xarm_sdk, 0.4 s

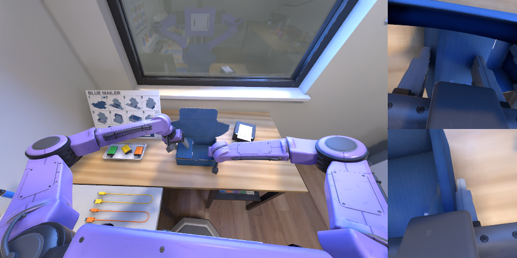R 510 -83 27, 48 1 -87, 3 -100 1, 14. L 505 108 79, 8 -35 -93, 2 -93 35, 59. Base. Head 5 50. Camera 125 6 685, 64 6 -76, 9 -100 0
right.set_servo_cartesian([510.4, -82.7, 27.3, 179.6, -29.0, 2.1])
right.set_gripper_position(125)
left.set_servo_cartesian([504.7, 108.4, 79.2, 159.2, -4.1, 2.7])
left.set_gripper_position(531)
base.move(0.0, 0.0, 0.0)
head.move(5.0, 49.9)

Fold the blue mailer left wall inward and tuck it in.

right.set_servo_cartesian([511.4, -82.4, 21.5, 179.2, -29.9, 2.1])
right.set_gripper_position(109)
left.set_servo_cartesian([504.9, 112.6, 55.2, 175.6, -18.0, 2.6])
left.set_gripper_position(439)
head.move(5.0, 50.0)
